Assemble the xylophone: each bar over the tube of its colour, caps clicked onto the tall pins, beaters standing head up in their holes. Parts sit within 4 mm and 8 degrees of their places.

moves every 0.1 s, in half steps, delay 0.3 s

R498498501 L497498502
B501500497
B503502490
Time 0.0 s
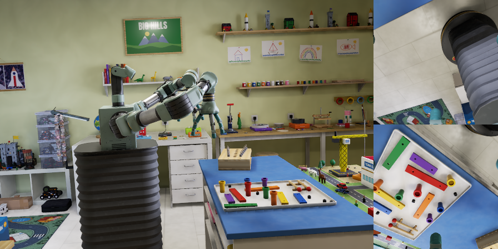C506 R524554653500600500483500599142t500418647i571541647m429541647e491517595 L504547753500600500517500401142t500582647i571459647m429459647e468504811

L497498499 B507503479
R498498501 B511505467
B515506457
B519508448
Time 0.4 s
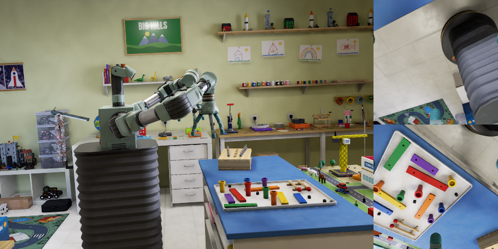C506 R523554651500600500486500599142t500418647i571541647m429541647e489517594 L506547751500600500514500401142t500582647i571459647m429459647e472504811

B522509439
B524510431
B526510425
B527511421
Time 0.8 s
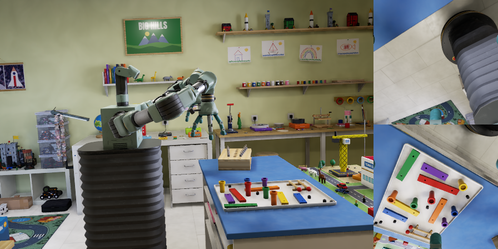C506 R522554638500600500500500600142t500418647i571541647m429541647e480517587 L519547740500600500500500400142t500582647i571459647m429459647e493504803

B529511417
B529511415
B530511414
B529511416
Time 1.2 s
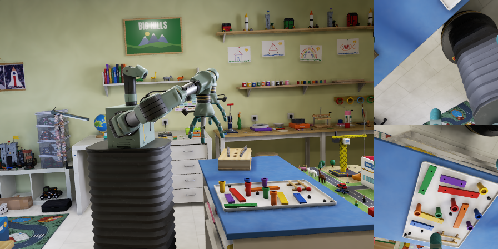C506 R515554620500600500522500598142t500418647i571541647m429541647e462517578 L535547720500600500478500402142t500582647i571459647m429459647e523504787

B529511418
B527511422
B525510428
B522509435
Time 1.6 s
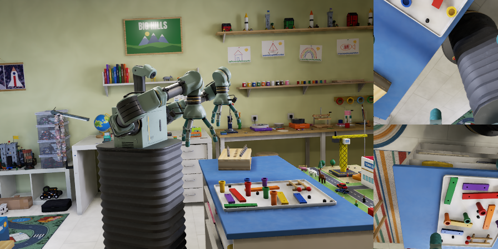C506 R503554601500600500544500590142t500418647i571541647m429541647e442517574 L546547694500600500456500410142t500582647i571459647m429459647e551504762

B520508443
B517507451
B513506461
B509504472
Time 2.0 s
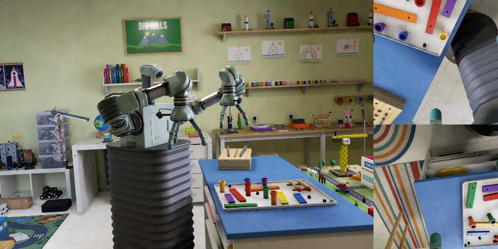C506 R491554589500600500561500580142t500418647i571541647m429541647e426517574 L551547672500600500439500420142t500582647i571459647m429459647e569504738

B506503483
hold
hold
hold
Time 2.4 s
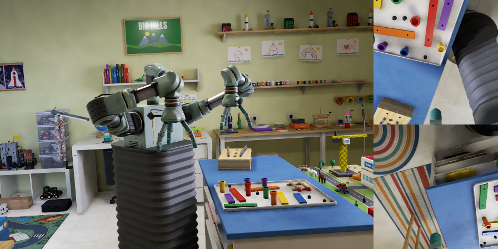C506 R485554584500600500567500574142t500418647i571541647m429541647e418517575 L551547661500600500433500426142t500582647i571459647m429459647e575504726

hold
hold
L504510509t500498500i498501500m502501500
L508520519t500490500i491505500m509505500
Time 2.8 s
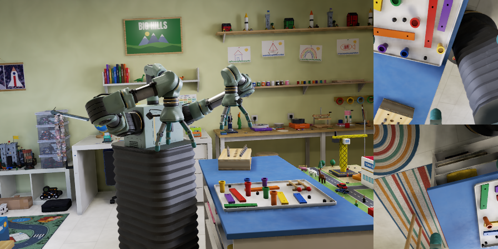C506 R485554585500600500567500574142t500418647i571541647m429541647e418517575 L551547661500600500433500426142t500582647i571459647m429459647e575504725

L512530528t500488500i490506500m510506500
L513532530t500489500i490506500m510506500
L513534530t500492500i491505500m509505500
L513534530t500494500i490506500m510506500
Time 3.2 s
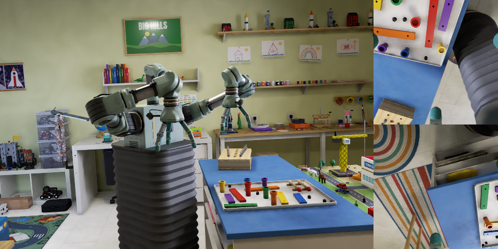C506 R485554584500600500567500574142t500418647i571541647m429541647e419517575 L552550663500600500433500426131t500573647i563463647m437463647e577506728

L515534529t500495500i490506500m510506500
L515536529500498500500t500495500i490505500m510505500
L513536530t500493500i490506500m510506500
L513534530t500492500i490506500m510506500
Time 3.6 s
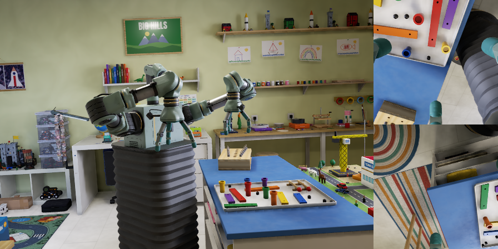C506 R485554584500600500567500574142t500418647i571541647m429541647e419517575 L555556668500600500433500426107t500564647i552470647m448470647e579510732

L512534528t500492500i490506500m510506500
L514534527t500492500i490506500m510506500
L512534528t500491500i490506500m510506500
L513536530t500491500i489506500m511506500
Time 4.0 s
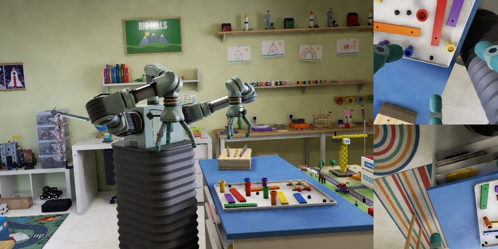C506 R485554584500600500567500574142t500418647i571541647m429541647e419517575 L558562672500600500433500425084t500556647i541477647m459477647e581514737

L513534530t500489500i494503500m506503500
L515534529500498500500t500488500i495503500m505503500
L512534528t500488500i497502500m503502500
L512534528t500497499i495503499m505503499
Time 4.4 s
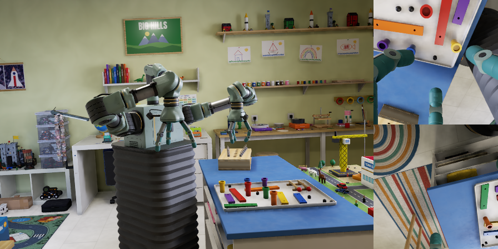C506 R485554584500600500567500574142t500418647i571541647m429541647e419517575 L560568677500600500433500425059t500545647i529483647m471483647e582518743

L512534528t500489496i484509494m516509494
L513534530t500497499i497501499m503501499
L515534529t500490498i491505497m509505497
L514534527t500500502i508496503m492496503
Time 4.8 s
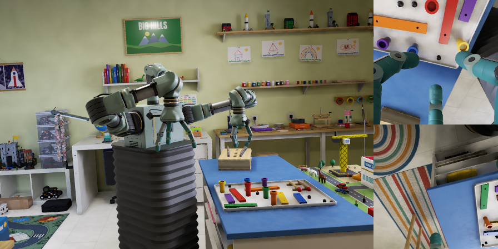C506 R485554584500600500567500574142t500418647i571541647m429541647e419517575 L562574681500600500434500425043t500534646i523487646m477487646e583522748

L512536528500498500500
L512534528
L512534528
L512534528i501499500
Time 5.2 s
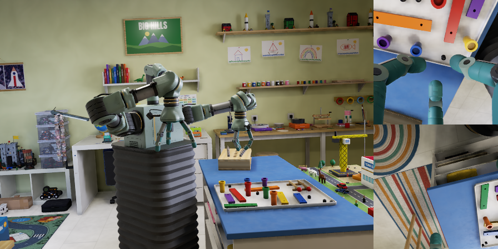C506 R485554584500600500567500574142t500418647i571541647m429541647e419517575 L565580685500600500434500425038t500529646i523487646m477487646e583526753

L512534528
L514534527
L514534527
L515534529
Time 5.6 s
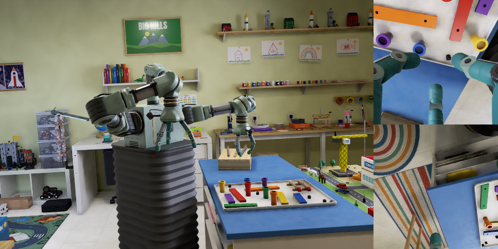C506 R485554584500600500567500574142t500418647i571541647m429541647e419517575 L567586690500600500435500424044t500530647i526485647m474485647e583530758

L512534528
L512536528500498500500
L512534528
L514536527
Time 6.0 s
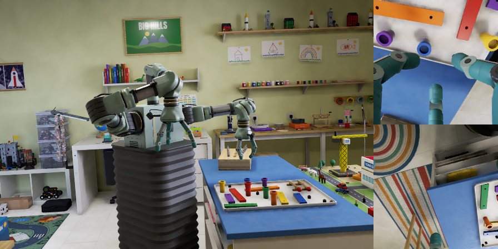C506 R485554584500600500567500574142t500418647i571541647m429541647e419517575 L570593695500600500435500424044t500530647i526485647m474485647e582533763

L512536525
L511536524
L506538520
L503534512499500498500
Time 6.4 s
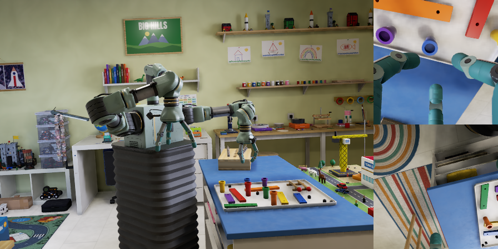C506 R485554585500600500567500574142t500418647i571541647m429541647e419517575 L572599699500600500435500424044t500530647i526485647m474485647e581537768

L500526507
hold
hold
hold
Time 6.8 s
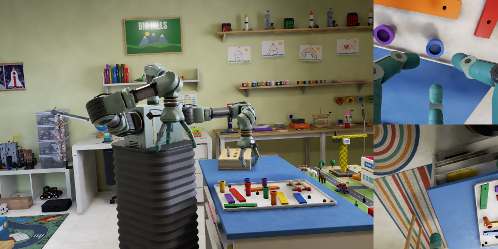C506 R485554585500600500567500574142t500418647i571541647m429541647e419517575 L574605701500600500435500424044t500530647i526485647m474485647e581540771

hold
hold
hold
L498494501
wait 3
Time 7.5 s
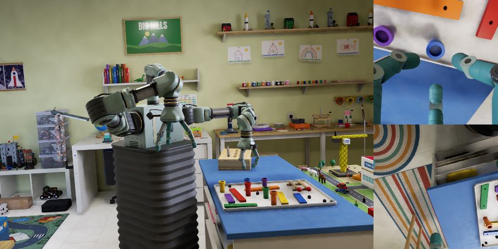C506 R485554585500600500567500574142t500418647i571541647m429541647e419517575 L574606701500600500435500424044t500530647i526485647m474485647e581540771

hold
L497508502500498500500
L497522502500494500500
L496540505500490500500
L498550504500488500500
L498548504500488500500
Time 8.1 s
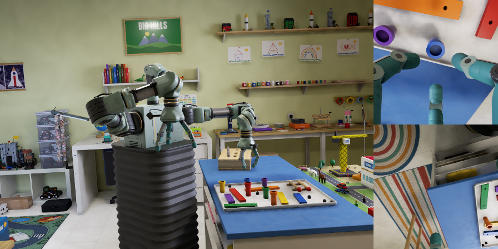C506 R485554585500600500567500574142t500418647i571541647m429541647e419517575 L573606701500600500436500423044t500530647i526485647m474485647e581540771

L498538504500490500500
hold
L497508502
L498500501
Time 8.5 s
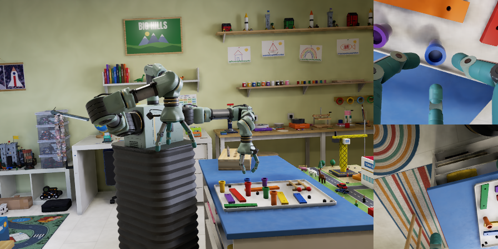C506 R485554585500600500567500574142t500418647i571541647m429541647e419517575 L573614702500600500441500419044t500530647i526485647m474485647e581544771

hold
hold
L500512500
L501526502
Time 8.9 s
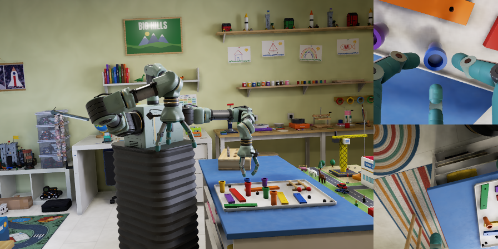C506 R485554585500600500567500574142t500418647i571541647m429541647e419517575 L573616702500600500442500418044t500530647i526485647m474485647e581545771

L501536502
L501532502
L498520501
hold
hold
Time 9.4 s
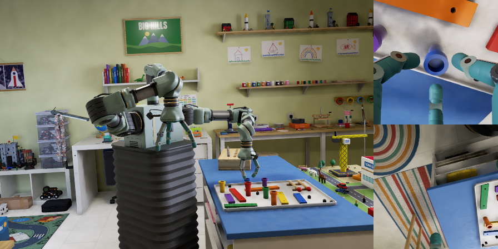C506 R485554584500600500567500574142t500418647i571541647m429541647e419517575 L574621702500600500442500418044t500530647i526485647m474485647e581547770

L497498499t500496500i496502500m504502500
Lt500495500m505502500
Lt500495500i496503500m505503500
Lt500495500i496503500m505503500
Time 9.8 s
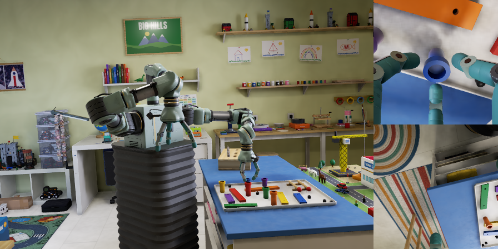C506 R485554585500600500567500574142t500418647i571541647m429541647e419517575 L574623702500600500442500418044t500530647i526485647m474485647e581548770

Lt500495500i496503500m505503500
Lt500495500i496502500m505503500
Lt500499499i499500499m502501499
Lt500496498i494503497m506503497
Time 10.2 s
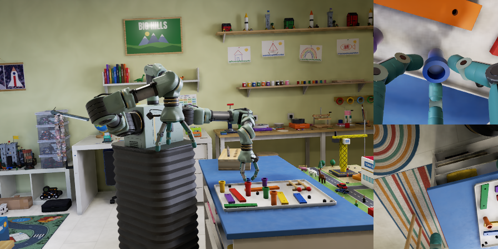C506 R485554584500600500567500574142t500418647i571541647m429541647e419517575 L574623702500600500442500418031t500523647i521488647m480489647e581548770

Lt500493497i490505496m510506495
Lt500492497i490506496
Lm510506495
hold
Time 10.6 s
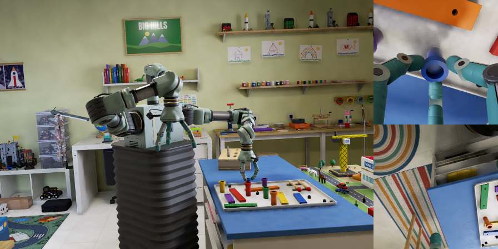C506 R485554584500600500567500574142t500418647i571541647m429541647e419517575 L574623702500600500442500418029t500522646i520489646m481489647e581548770

Li491505496
hold
hold
L498476504
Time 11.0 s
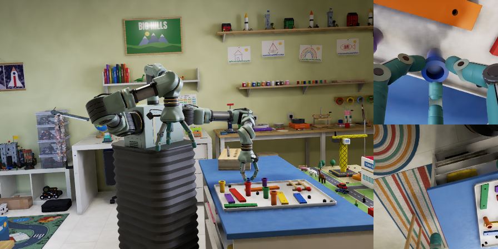C506 R485554585500600500567500574142t500418647i571541647m429541647e419517575 L574623702500600500442500418028t500522646i519490646m481489646e581548770

L499456513
L500444546499498498500
L498448586500496500500
L498456618500492500500
L497464635500490500500
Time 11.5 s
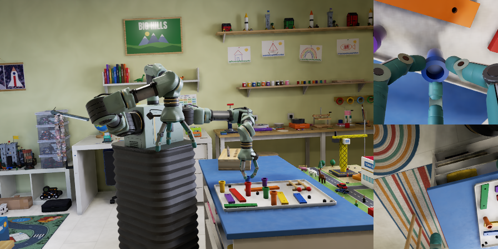C506 R485554584500600500567500574142t500418647i571541647m429541647e419517575 L574618704500600500442500418028t500522646i519490646m481489646e580546773

L498470639500486500500
L498474639500486500500
L497476638501484502500
L497476638501486502500
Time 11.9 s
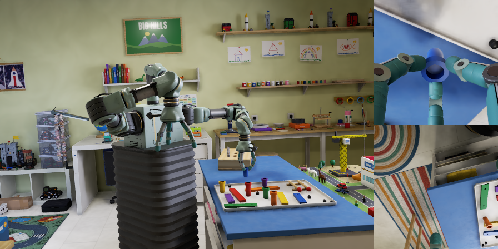C506 R485554585500600500567500574142t500418647i571541647m429541647e419517575 L574611724500600500447500415028t500522646i519490646m481489646e569542794

L497474638500484500500
L498474639502484499500e384496589
L498474639502484499500e384496579
L498474639502484499500e387498565
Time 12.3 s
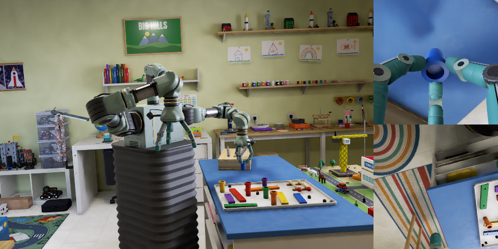C506 R485554585500600500567500574142t500418647i571541647m429541647e419517575 L574607750500600499455499410028t500522646i519490646m481489646e551541814

L497474638500484500500e388490552
L497476638500484500500e397488541
L497476638501486502500e405486535
L497476638503486501500
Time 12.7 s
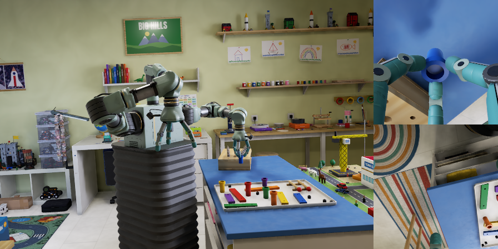C506 R485554585500600500567500574142t500418647i571541647m429541647e419517575 L574604771500600499463499407028t500522646i519490646m481489646e531540827

L498472636502486499500
L498476639502484499500
L498476639500484500500i490504496m509506496e443476509
L498478639500486500500e456482506
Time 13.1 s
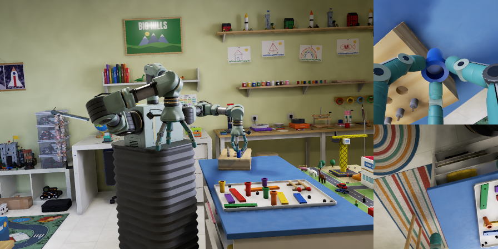C506 R485554585500600500567500574142t500418647i571541647m429541647e419517575 L574600793500600500471499404028t500522646i519490646m481489646e515537832

L497486635502490499500e466486504
L497496628502492499500e475490502
L496516597e487500502
L495530561e494514502
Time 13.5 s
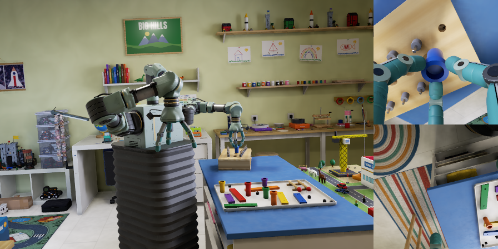C506 R485554585500600500567500574142t500418647i571541647m429541647e419517575 L575597817500600499479499402028t500522646i519489646m481490647e506534834

L498528526
hold
L498504501
hold
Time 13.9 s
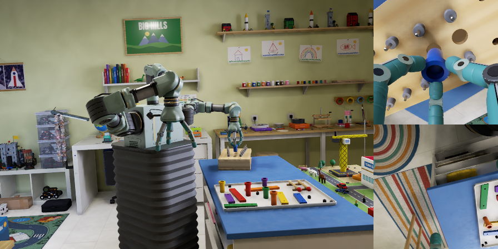C506 R485554585500600500567500574142t500418647i571541647m429541647e419517575 L574601830500600499481499402028t500522646i519489646m481490647e504535834

hold
L494500499
L493504497501500502500
L493514497
L496524498
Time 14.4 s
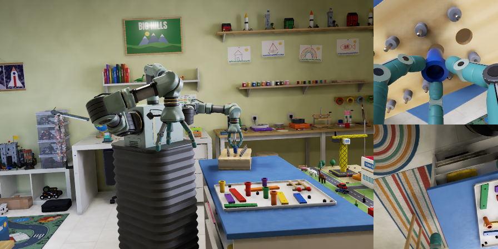C506 R485554585500600500567500574142t500418647i571541647m429541647e419517575 L574602830500600500481500402028t500522646i519489646m481490647e504536834

L497534499
L497540499
L497540499
L497536499e504524502
